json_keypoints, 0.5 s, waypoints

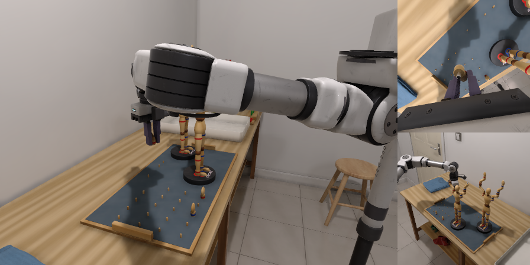R 758 -97 205, 0 -1 -100, -44 -90 1, 18. Base. Camera 395 523 486, 30 -89 -34, -94 -33 1
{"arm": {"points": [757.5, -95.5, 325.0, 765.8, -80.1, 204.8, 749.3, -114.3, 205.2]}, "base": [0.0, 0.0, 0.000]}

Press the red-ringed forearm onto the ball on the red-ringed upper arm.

{"arm": {"points": [728.3, -113.5, 468.9, 736.4, -109.3, 348.8, 718.9, -119.3, 349.0]}}
